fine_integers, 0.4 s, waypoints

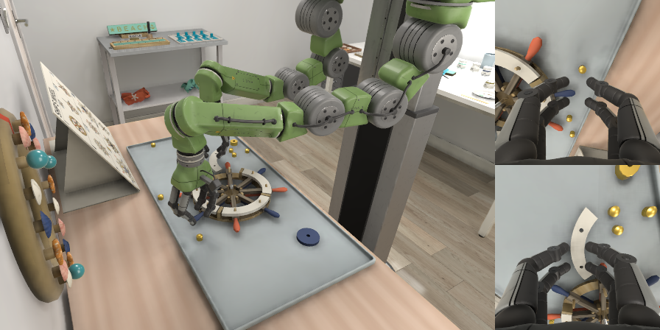R 469 -192 46, 0 0 -100, -88 48 0, 23, tips 18 -20 147, 18 20 147, -18 20 147, -18 -20 147. L 651 96 71, 0 0 -100, 97 26 0, 25, tips 19 21 146, 18 -20 147, -18 -20 147, -18 20 146. Base. Camera 881 723 630, -43 -72 -54, -87 50 3
46882,-19189,4615,16045,-26981,42,2331,1813,-1980,14670,1842,1951,14664,-1842,1964,14675,-1842,-1968,14652,65067,9570,7060,-19090,-24884,-22,2489,1870,2053,14637,1842,-2036,14655,-1842,-2028,14651,-1842,2029,14647,0,0,0

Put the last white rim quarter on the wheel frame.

46847,-19179,2763,16033,-26990,59,2346,1810,-1989,14669,1842,1963,14660,-1842,1976,14670,-1842,-1980,14647,65069,9563,7052,-19089,-24883,-10,2476,1870,2060,14634,1842,-2048,14650,-1842,-2040,14646,-1842,2040,14642,-12,1,0
